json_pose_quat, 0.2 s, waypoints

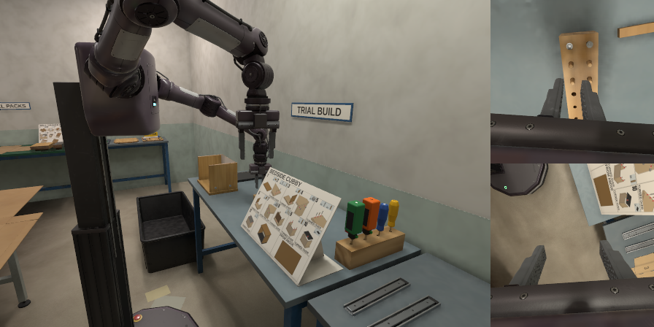R 447 -289 411, 0 0 -100, 100 0 0, 70. L 590 280 114, -1 0 -100, 100 0 -1, 22. Base. Camera 301 -958 556, 16 96 -24, 99 -17 0
{"right": {"position": [0.447, -0.289, 0.411], "rotation": [0.002, -0.709, -0.706, 0.001], "gripper": 0.070}, "left": {"position": [0.590, 0.280, 0.114], "rotation": [0.002, -0.706, -0.708, 0.004], "gripper": 0.022}, "base": [0.000, 0.000, 0.000]}

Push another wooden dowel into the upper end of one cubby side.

{"right": {"position": [0.447, -0.290, 0.411], "rotation": [0.002, -0.705, -0.709, 0.002]}, "left": {"position": [0.593, 0.265, 0.101], "rotation": [0.000, -0.706, -0.708, -0.002]}}
